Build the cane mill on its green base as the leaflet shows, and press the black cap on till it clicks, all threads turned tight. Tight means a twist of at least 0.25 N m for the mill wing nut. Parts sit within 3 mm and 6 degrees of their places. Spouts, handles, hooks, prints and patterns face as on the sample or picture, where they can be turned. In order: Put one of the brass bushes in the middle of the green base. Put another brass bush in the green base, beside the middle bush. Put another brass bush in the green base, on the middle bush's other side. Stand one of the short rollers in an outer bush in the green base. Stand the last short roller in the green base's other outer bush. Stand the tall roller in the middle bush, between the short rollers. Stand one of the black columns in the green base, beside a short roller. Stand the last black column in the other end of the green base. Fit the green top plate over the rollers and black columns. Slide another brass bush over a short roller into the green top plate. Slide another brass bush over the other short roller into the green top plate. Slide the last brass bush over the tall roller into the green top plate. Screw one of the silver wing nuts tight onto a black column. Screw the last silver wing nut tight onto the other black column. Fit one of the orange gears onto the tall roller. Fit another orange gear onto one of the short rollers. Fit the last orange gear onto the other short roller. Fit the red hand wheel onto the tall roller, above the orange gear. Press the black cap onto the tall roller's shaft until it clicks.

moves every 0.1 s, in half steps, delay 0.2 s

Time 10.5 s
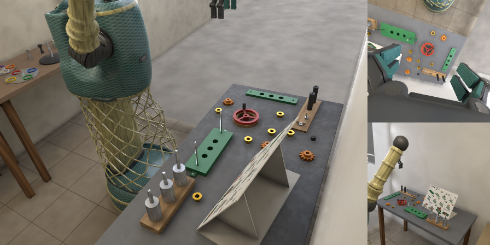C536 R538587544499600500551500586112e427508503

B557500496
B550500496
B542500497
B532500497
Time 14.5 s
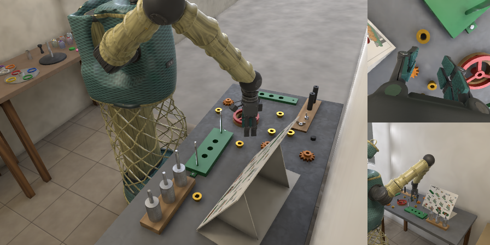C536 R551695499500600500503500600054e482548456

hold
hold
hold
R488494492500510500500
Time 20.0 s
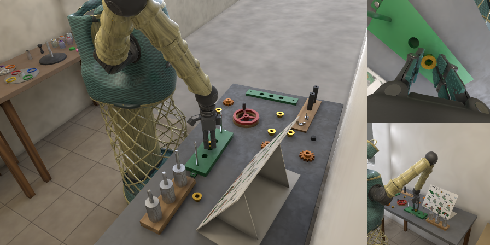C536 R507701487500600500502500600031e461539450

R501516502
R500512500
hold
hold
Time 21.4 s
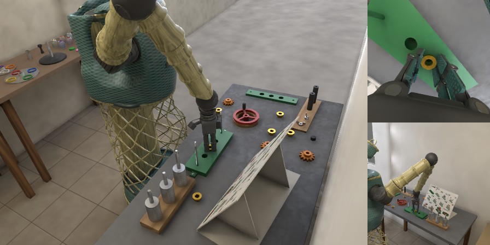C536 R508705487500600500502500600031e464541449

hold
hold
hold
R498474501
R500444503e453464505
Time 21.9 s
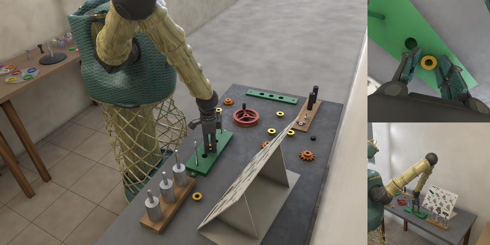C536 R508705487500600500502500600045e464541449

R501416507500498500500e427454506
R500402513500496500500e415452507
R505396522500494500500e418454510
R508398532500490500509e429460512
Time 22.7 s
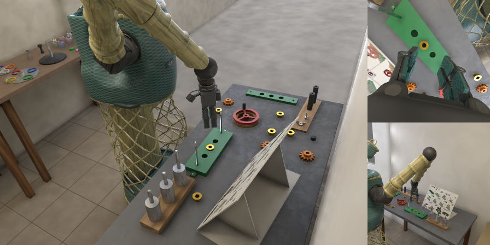C536 R510670496501600500492500600054e439524455

R525486603500468500500e567488538
R525506606501468502500e588496544
R525526606501468502500e600504550
R525538603503468500500e607510554
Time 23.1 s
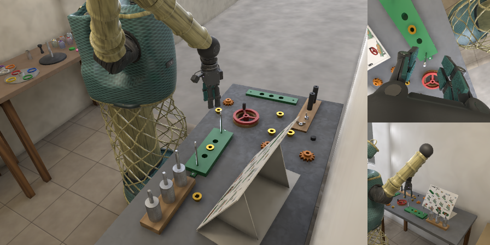C536 R514663516500600499471501596054e452520464

R524548599502470499500e612516561
R523554595502472499500
R522562590502472499500
R520568584503474500500e609534573
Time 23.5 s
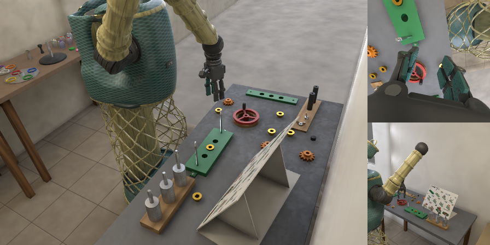C536 R519672537500600499451501587054e475522478

R516574580503476500500e607542573
R515576568502480499500e598546575
R511570548502486499500
R506554529502492499500
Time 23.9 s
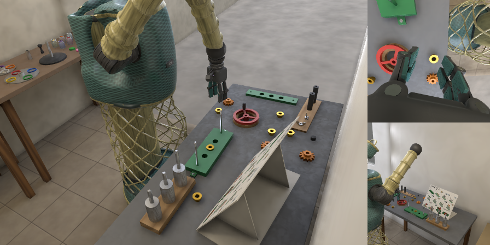C536 R523686554500600500436500577054e498530494

R501530514502496499500
R499510506
hold
hold
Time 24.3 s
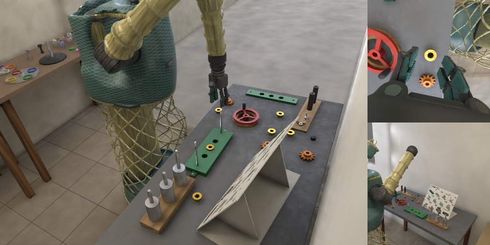C536 R524695560500600500432500573054e505534501

R498516501
R497534503
R497542503e530526524
R497542503e528526521
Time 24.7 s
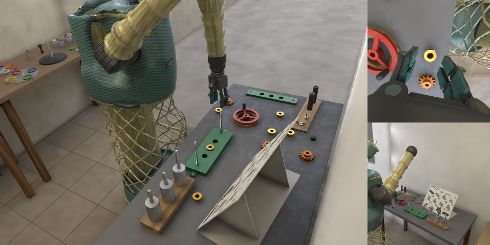C536 R524699560500600500432500573054e507536504

R496534501e524522519
R498524501
R500512500
hold
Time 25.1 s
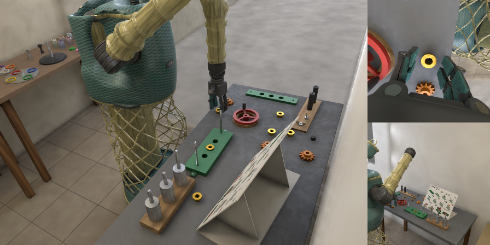C536 R523706560500600500432500573054e513541507

hold
R500500500500500500460
R501500502500500500460
R501500502500500500460
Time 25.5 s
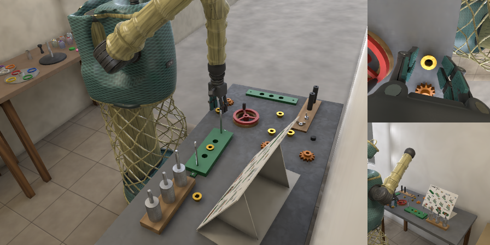C536 R523707560500600500432500573049e513541508

R500500500500500500468
hold
hold
hold
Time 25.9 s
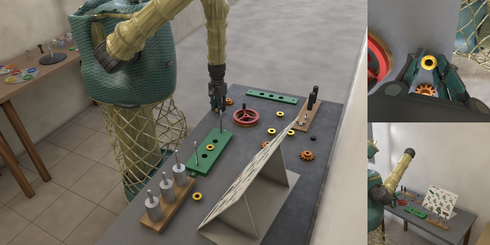C536 R523707560500600500432500573031e513541508

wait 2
R505476496
R511454488500498500500
R526440468500494500500e450474433
R541440446500492500500e442486405
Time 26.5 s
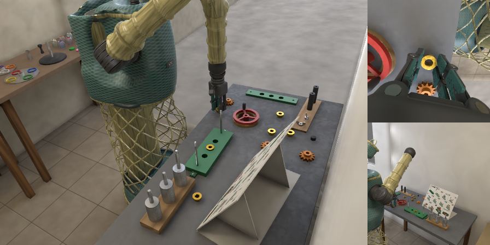C536 R525702559500600500431500573031e509538505

R552448428500492500500e442498395
R552460421500490500500e447510401
R551470417498488501500e452516410
R547476412498486501500e453518417
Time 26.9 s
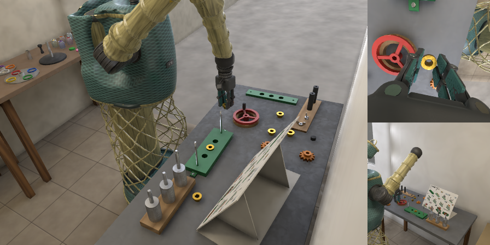C536 R535691545500600501427500568031e497537483

R539480406500486500500e451520421
R530484401499484498500e448520424
R517490398499484498500e443520428
R501494398498484501500e438520431
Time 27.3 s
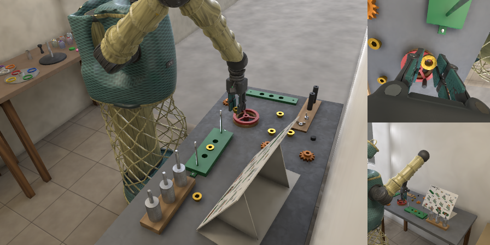C536 R543687525500600501420499559031e486542465

R483498400498482501500e433518434
R465504404499482498500e428514438
R449508413499482498500e423510441
R437510420498482501500e421510448
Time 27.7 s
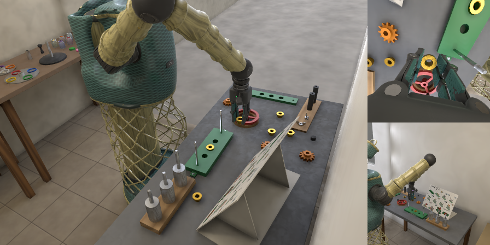C536 R541687503500600501413500548031e471546450

R426514429498484501500e418510454
R418516438498486501500e416510458
R414518446498488501500e419512461
R412522453498488501500
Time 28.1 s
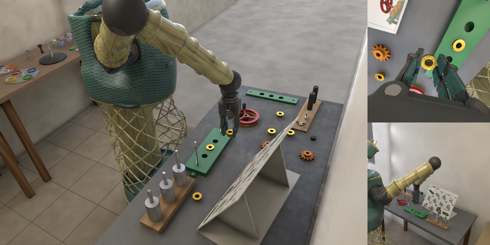C536 R525690487500600501407500537031e453549439

R412528459500488500500
R415532466500490500500
R434534477498494501500e457520479
R460532486498496501500
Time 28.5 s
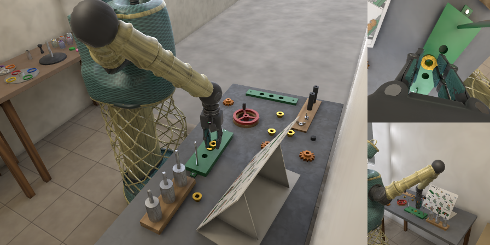C536 R506696478501600501404500529031e436552432

R482522494
hold
hold
hold
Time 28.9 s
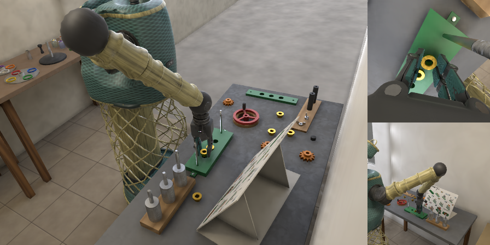C536 R501701476500600501404500527031e433554430

R501506502
R501514502
R501518502
R501516502
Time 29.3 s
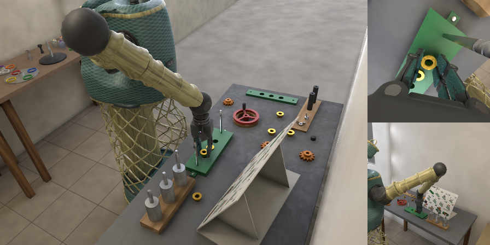C536 R501702476500600500404500528031e434555430

R498512501
hold
hold
R500514500
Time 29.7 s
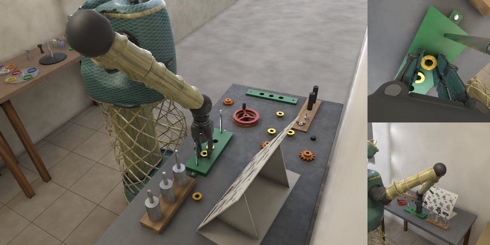C536 R501703476501600500404500528031e436556429

R500520500
R500518500
hold
hold
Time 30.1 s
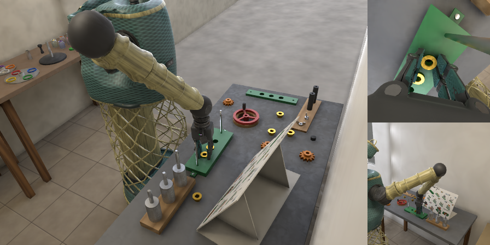C536 R501705476500600501404500528031e437557429

R497504500
R497500500500500500514
hold
hold
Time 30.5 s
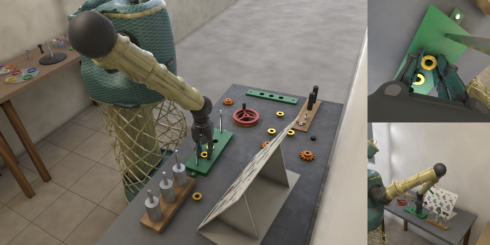C536 R501705476500600501404500528033e437556429

R501498502
hold
hold
hold
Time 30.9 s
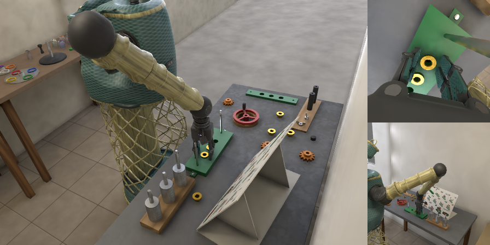C536 R501705476500600501404500528045e437556429

R503480503e487492503
R511460507e482480507
R538450518500502500500e508474516
R565452529500506500509e544474526
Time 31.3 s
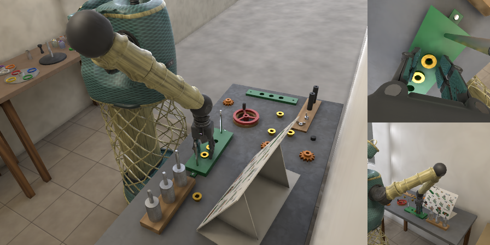C536 R503699477500600501404500528045e435554430

R589462539498508501500e569478531
R597470542500508500500
R598478544500508500500
R601480544502508499500e586496535
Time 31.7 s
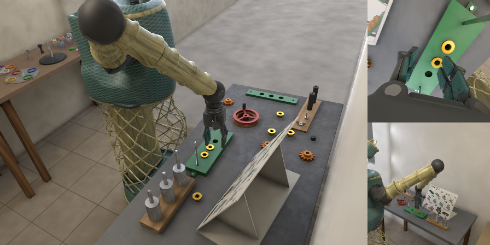C536 R519692484499600500405500532054e448550436

R602486545502508499500e585506534
R604490544500508497500e582506536
R602494543499508498500e583514538
R602494543500508500500
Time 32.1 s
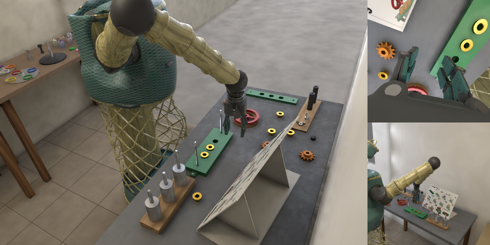C536 R541689493500600500408499538054e467550445

R602498545502508499500
R601504544500508497500
R600512542499508498500e577528543
R593518540499508498500e573538538
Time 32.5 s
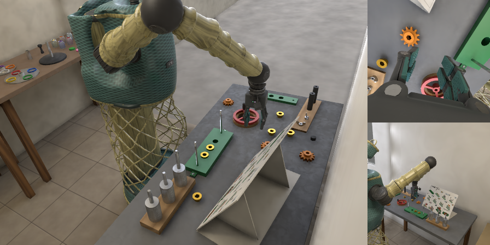C536 R565689504499600500410499544054e485553454

R570528528500506497500e557534531
R542532517500504497500e539526522
R518520506
hold
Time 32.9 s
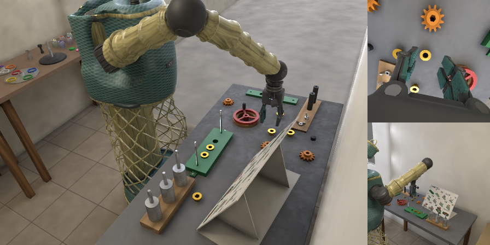C536 R578694510499600500412499548054e498561462

hold
R500500500
R500506500
R500528500
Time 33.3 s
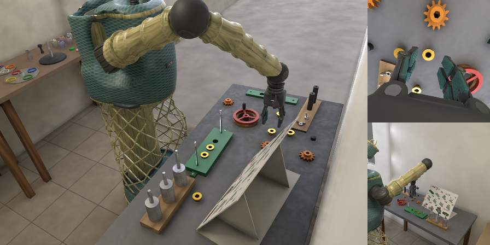C536 R579695510500600500412500548054e499561462

R502550499
R502554499
R500544500e516528500
R500524500
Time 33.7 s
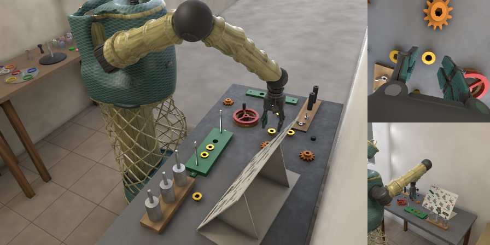C536 R579704509500600500412500548054e502566463

R499508498
hold
R498500501500500500460
R498500501500500500460
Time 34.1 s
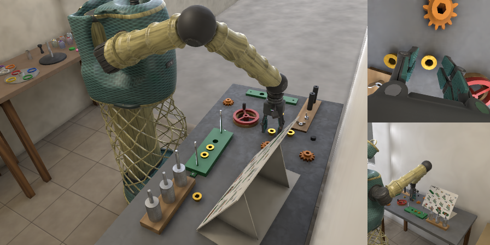C536 R579707509500600500412500548054e503568462

R500500500500500500460
R500498500500500500460
hold
hold
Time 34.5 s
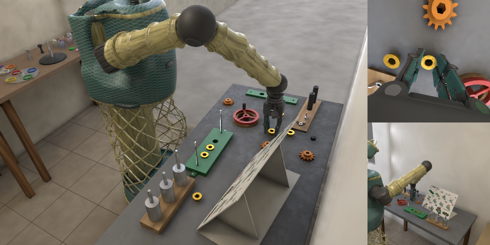C536 R579707509500600500412500548031e503568462

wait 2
R496478495
R491456486
R476440465
R460440442e433462457
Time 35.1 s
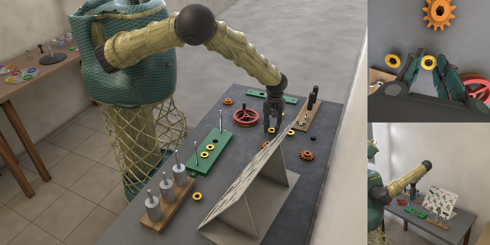C536 R578702508500600500412500548031e500565461

R446450428500502500500e421470445
R436462426e417474446
R427470433501502502500e417474452
R417476444e416474458
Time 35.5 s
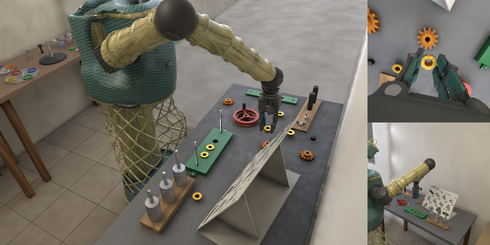C536 R567692494501600500413501549031e484557451

R406484458500502503500e418474464
R400490473e421474469
R400498494e433478478
R398506514498502501500e444476489
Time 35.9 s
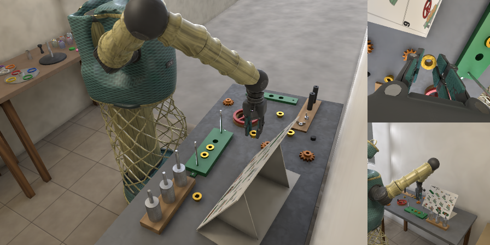C536 R548688484500600501413500550031e466552443

R402514532e462476498
R406518543501502502500e477480503
R415528551e499486508
R427538550e517496512
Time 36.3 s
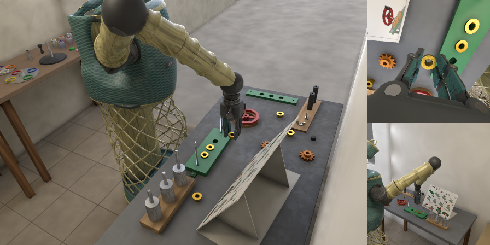C536 R526690490501600500414500551031e457547442

R449542539e529506510
R471540524e529514504
R487524513e521514501
R495508504
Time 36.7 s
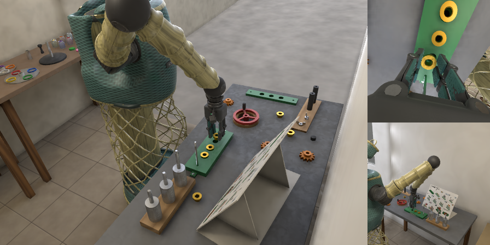C536 R515699498500600501414500551031e462547443

hold
hold
hold
hold
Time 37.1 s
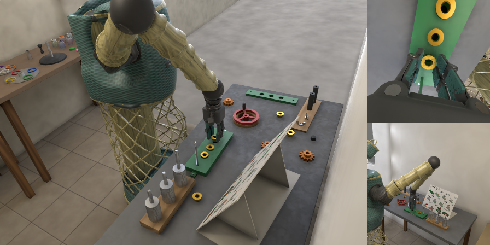C536 R514700498500600501414499551031e462548443

R503498500
hold
hold
hold
R498508501
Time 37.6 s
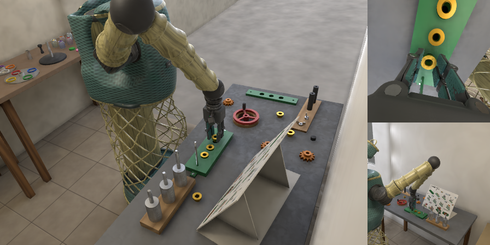C536 R514700498500600501414499551031e462548443

R498516501
R501520502
R501518502
R500512500
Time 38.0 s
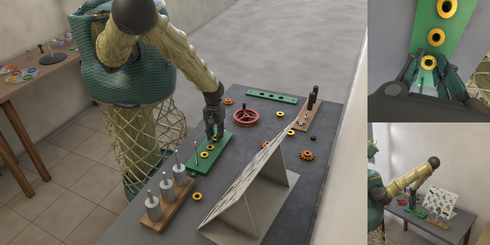C536 R514702498500600501414499551031e465550443

hold
hold
R500514500
R500520500
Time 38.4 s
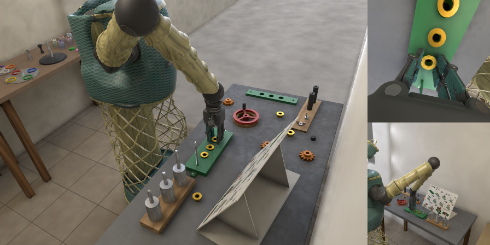C536 R514703498500600501414499551031e465550443

R501518502
hold
hold
R500506500
